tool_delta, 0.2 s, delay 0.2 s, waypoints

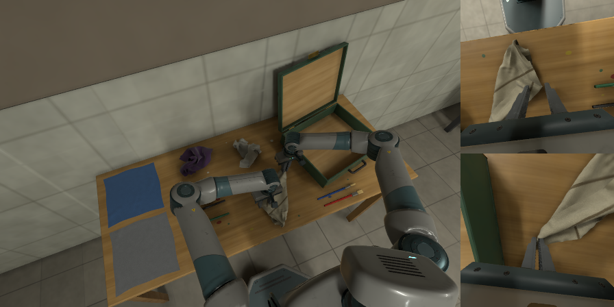R 245 1153 632, 0 100 0, -93 0 -36, 8. L 121 1124 431, 0 100 0, -93 0 -36, 41. Base. Camera 1168, -3 84 54, 100 4 0

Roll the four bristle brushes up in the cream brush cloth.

R500501500500499500498 L500500527500499500501 B500500500
